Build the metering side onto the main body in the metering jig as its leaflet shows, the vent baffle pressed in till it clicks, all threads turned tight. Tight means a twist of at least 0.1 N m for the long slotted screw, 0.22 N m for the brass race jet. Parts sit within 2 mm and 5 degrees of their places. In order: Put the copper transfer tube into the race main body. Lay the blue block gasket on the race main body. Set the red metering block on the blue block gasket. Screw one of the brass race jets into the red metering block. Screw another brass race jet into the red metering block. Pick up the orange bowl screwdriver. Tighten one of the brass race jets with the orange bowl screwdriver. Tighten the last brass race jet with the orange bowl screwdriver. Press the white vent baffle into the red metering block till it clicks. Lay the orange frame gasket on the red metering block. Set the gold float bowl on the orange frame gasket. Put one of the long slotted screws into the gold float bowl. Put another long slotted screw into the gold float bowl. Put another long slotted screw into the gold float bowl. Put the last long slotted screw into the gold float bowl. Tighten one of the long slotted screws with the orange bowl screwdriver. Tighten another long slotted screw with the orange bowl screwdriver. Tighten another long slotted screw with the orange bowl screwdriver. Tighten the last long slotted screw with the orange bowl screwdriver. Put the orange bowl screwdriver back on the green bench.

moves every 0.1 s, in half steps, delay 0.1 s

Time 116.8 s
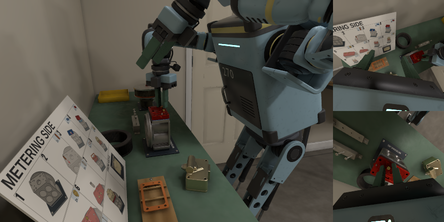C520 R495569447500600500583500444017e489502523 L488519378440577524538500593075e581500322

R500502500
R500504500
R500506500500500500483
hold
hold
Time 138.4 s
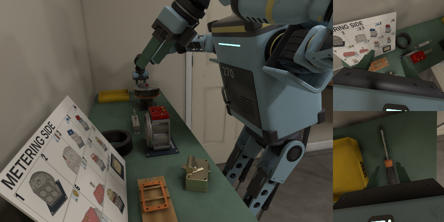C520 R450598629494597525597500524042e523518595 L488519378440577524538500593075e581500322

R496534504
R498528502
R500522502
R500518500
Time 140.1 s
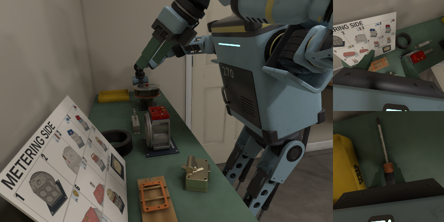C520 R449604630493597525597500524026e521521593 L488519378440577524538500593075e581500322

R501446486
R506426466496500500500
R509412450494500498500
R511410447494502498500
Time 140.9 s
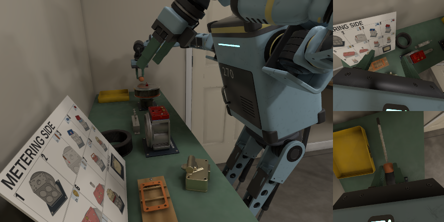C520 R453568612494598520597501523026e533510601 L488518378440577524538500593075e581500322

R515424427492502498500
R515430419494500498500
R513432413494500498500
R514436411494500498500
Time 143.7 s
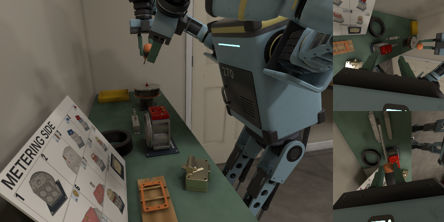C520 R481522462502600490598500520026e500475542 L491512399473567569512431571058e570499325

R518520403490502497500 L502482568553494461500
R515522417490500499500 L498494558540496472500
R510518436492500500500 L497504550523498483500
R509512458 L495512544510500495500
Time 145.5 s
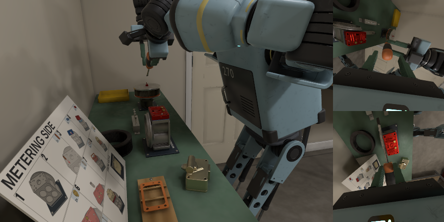C520 R485527440503599483598500519026e497477526 L487519426484547587491412547058e556503330

L490524533e479494513
L494516528e483500509
L497512520
L497508516
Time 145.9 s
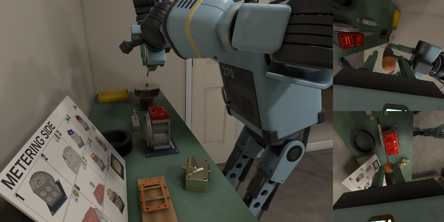C520 R485527440503599483598500519026e497477526 L486523432483547587491412546058e552503332

L497506510
L498504506
hold
hold
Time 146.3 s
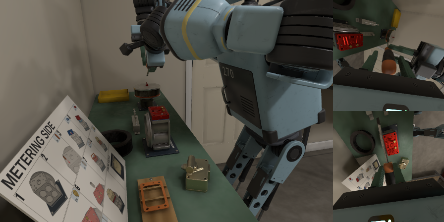C520 R485527440503599483598500519026e497477526 L485524434483547587491412546058e551503333

L500500500500500500460
L500500500500500500460
L500500500500500500460
L500500500500500500472
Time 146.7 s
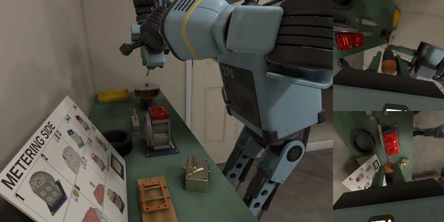C520 R485527440503599483598500519026e497477526 L485524434483547587491412546029e551503333

hold
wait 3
R500500500500500500524
hold
hold
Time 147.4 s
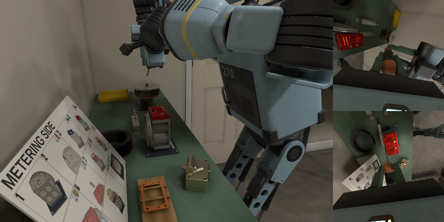C520 R485527440503599483598500519042e497477526 L485524434483547587491412546029e551503333

hold
R500492502
R500482504
R500468506
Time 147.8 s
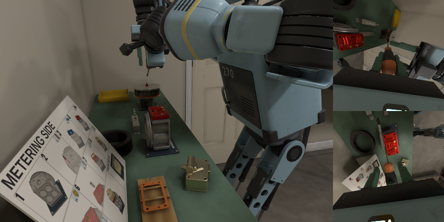C520 R485526441503599483598500519050e497476526 L485524434483547587491412546029e551503333

R500458506
R500454508
R500452508
R493464522500486506500 L504500502491494491500
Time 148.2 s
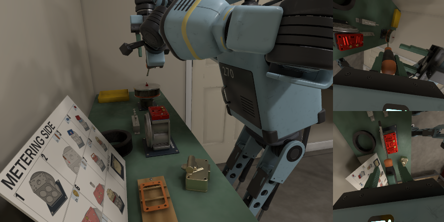C520 R485517442503599483598500519050e499473527 L485524434483547587491412546029e551503333

R483488547497462518500 L509502509473484476500
R478502565494448526500 L515504517458472461500
R478506569494444528500 L519504519447462453500
R478506567496444528500 L521504515439454450500
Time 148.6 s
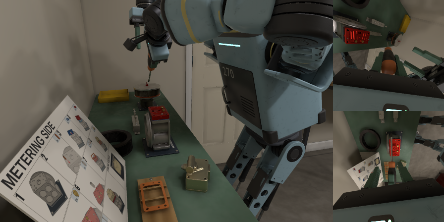C520 R481514452495598480588514546050e500475540 L488525436484569571466429561029e548484342

R478506565498442530500 L523502511433446452500
R478506567500442530500 L525500512432442458500
R478506571500442530500 L523496511440446468500e478420623
R476506571502442532500 L519496509451456477500e470466592
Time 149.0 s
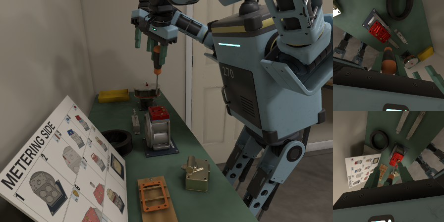C520 R477516467483595474555531578050e502481558 L493525438492597523424479562029e544460368

R476506569504442534500 L514498505467470484500e472492558
R476506567506444534500 L508500500481484489500
R478504567508444537500 L504498500492494496500
R478504569510444537500
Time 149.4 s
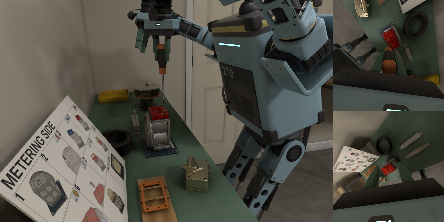C520 R471517482472590467508536593050e508489574 L495524439500600500412500548029e540458377

R478506571512446539500e542534567
R478504569514448539500e546532563
R478504569516448539500e548534559
R478504565516450539500
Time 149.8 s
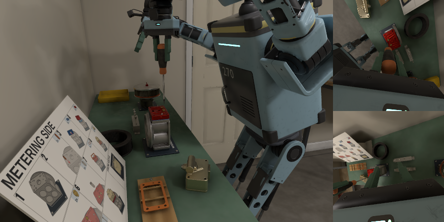C520 R467518497461584462461523589050e518497588 L495524439500600500412500548029e540458377

R480504559514458535500
R485504545510466527500
R490502531507476518500
R495500518505486510500
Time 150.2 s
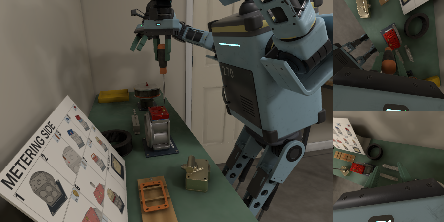C520 R463518508454578456434503575050e526502596 L495524439500600500412500548029e540458377

R498500506
R498500500500500502500
R500500500
hold
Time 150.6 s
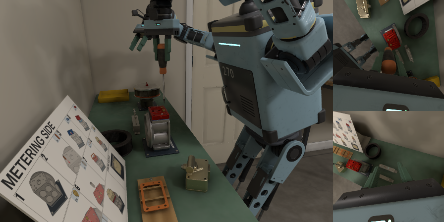C520 R462518510453576456431499572050e527503596 L495524439500600500412500548029e540458377

L500500500500498500500
L498504500500496500500
L496510498500496500500
L494512498500496500500
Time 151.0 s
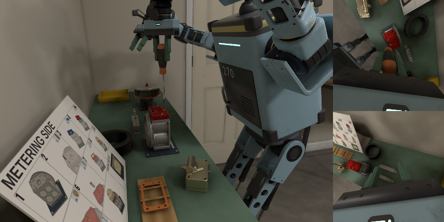C520 R463518510453576456431500572050e527503596 L495525439500600500411500546029e540458377

L494510498500494500500
L494508498500494500500
L496508498500496500500
L498508500
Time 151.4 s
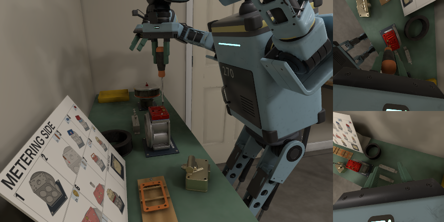C520 R463518510453576456431500572050e527503596 L494527438500600500410500543029e539459377

L500508500
L500506500
L500506500
L500506500
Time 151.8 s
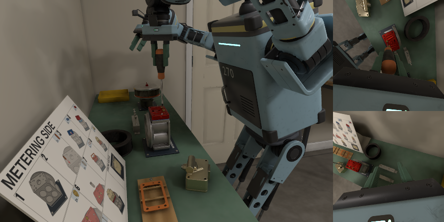C520 R463518510453576456431500572050e527503596 L494529438500600500409500543029e539460377

L500506500
L500506500
L500508500
L500508500
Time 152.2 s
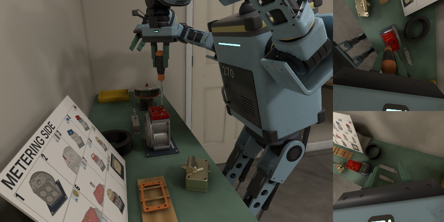C520 R463518510453576456431500572050e527503596 L494530438500600500410500543029e538460377

L500500500
hold
hold
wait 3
L500502500
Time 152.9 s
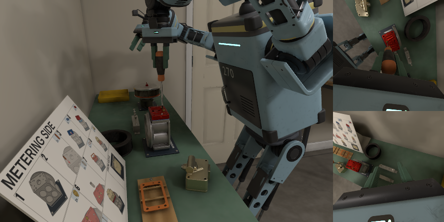C520 R463518510453576456431500572050e527503596 L494530438500600500410500543029e538460377

L502504500
L506504498
L508504497
L510504495
L510504495498498496500
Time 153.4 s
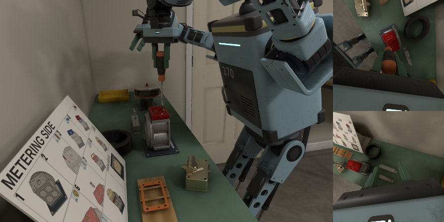C520 R463518510453576456431500572050e527503596 L494530438498600501410498543029e539460376

L510504495
L504504498498502496500
L498506500498506496500
L494508504498512496500
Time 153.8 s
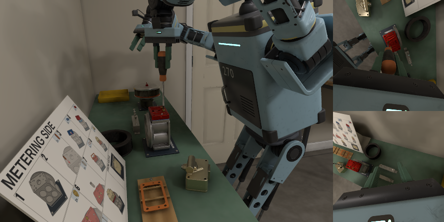C520 R463518510453576456431500572050e527503596 L495530438499600501410499543029e539460376

L494506504498524498500
L498504502500530500500
L498504500502520500500
L498504500502508500500
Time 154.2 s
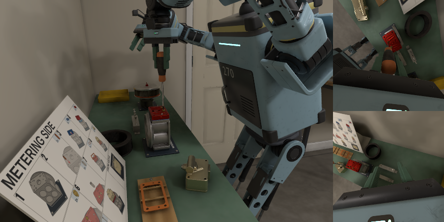C520 R463518510453576456431500572050e527503596 L495531438500600499418501557029e537462376

hold
hold
L500496502
L500490502500498502500
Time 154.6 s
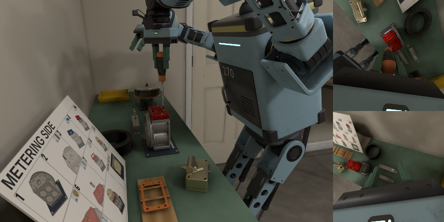C520 R463518510453576456431500572050e527503596 L494531438501600500419501559029e537462376

L496488502500480502500
L492492502500466500500
L494500502500474500500
hold
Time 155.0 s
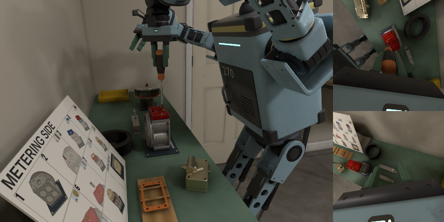C520 R463518510453576456431500572050e527503596 L493529438500600500410500544029e538460377

L500502500
hold
hold
L504502500500522500500
L506504502500542500500
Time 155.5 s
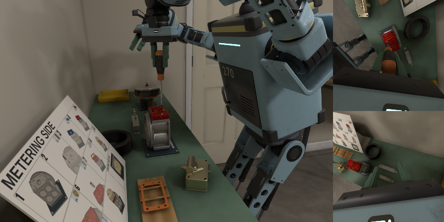C520 R463518510453576456431500572050e527503596 L494530438500600500413500549029e538461377

L504506500500530500500
L502506498
L504504496500502500500
L506504494
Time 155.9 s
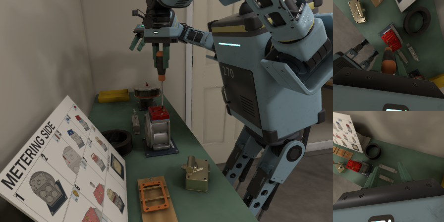C520 R463518510453576456431500572050e527503596 L494530438499600500421499561029e537462375

L508504493
L508504493
L508504495
L504504498498500496500
